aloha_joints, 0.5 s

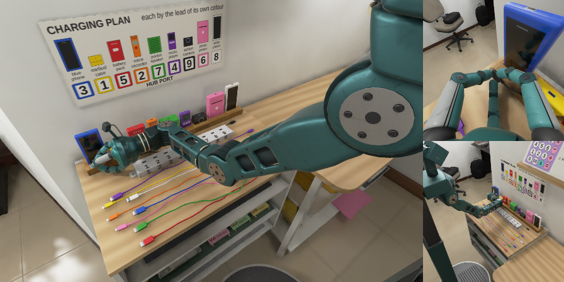R joints -11 32 52 90 -78 42, 607 309 58, 45 74 -49, 51 -67 -54, 12, tips 0 -12 150, 14 8 151, -14 8 151. Torso joints 650. Base. Camera 10 283 592, 61 -42 -67, -55 -83 1
[-0.194, 0.559, 0.913, 1.564, -1.358, 0.728, 0.08, 0.000, -0.012, 0.150, 0.014, 0.008, 0.151, -0.014, 0.008, 0.151, 0.650, 0.000, 0.000, 0.000]

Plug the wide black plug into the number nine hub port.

[-0.194, 0.558, 0.913, 1.564, -1.359, 0.727, 0.00, 0.000, -0.013, 0.149, 0.008, 0.005, 0.148, -0.008, 0.004, 0.148, 0.641, 0.000, 0.000, 0.000]
